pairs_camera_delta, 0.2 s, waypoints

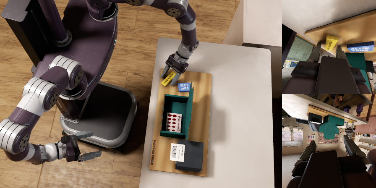R -192 203 1355, 88 -12 45, -40 -70 60, 94. L 135 -76 1649, -41 72 56, 74 62 -25, 52. Base. Camera 1521, 0 -39 -92

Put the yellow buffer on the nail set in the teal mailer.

R: position x=+0 y=+0 z=+0 | L: position x=-1 y=+0 z=+1 rotation rx=+0.1 ry=+0.0 rz=+0.0 grip=-27 | base forward=+0 left=+0 turn_left=+0.0
